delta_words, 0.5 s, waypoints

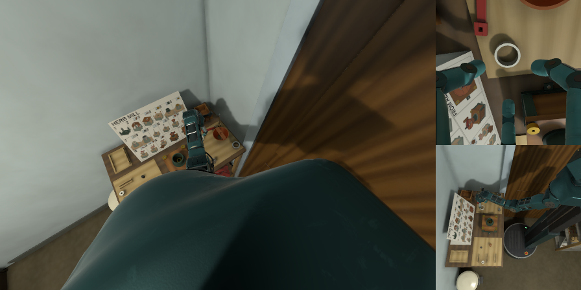R -124 783 492, 0 100 -1, -5 -1 -100, 66, tips 0 -41 152, 36 21 153, -36 21 152. Base. Camera 1702, 0 89 45, 100 0 0

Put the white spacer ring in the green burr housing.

R down 69 away 2 tipaway 1 open 1t500500500i500500500m500500500 B500500500
